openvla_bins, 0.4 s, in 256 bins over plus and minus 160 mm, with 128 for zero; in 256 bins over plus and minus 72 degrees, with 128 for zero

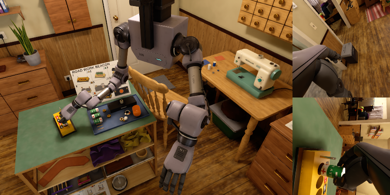R -559 146 1328, -69 39 61, -29 63 -72, 26, tips 16 27 125, 22 68 126, 5 68 125, -12 43 56, -28 40 50. L 92 266 692, 5 76 65, 56 -56 61, 96, tips 15 12 123, 26 -105 124, 5 -106 125, -16 -106 122, -40 -102 103. Base. Camera 1050, -5 -76 -65

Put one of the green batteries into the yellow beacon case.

129 131 131 128 128 128 30 128 128 128 128 128 128 128 128 128 128 128 128 128 128 128 128 128 128 128 128 128 255 128 128 128 128 128 128 128 128 128 128 128 128 128 128 128 128 128 128
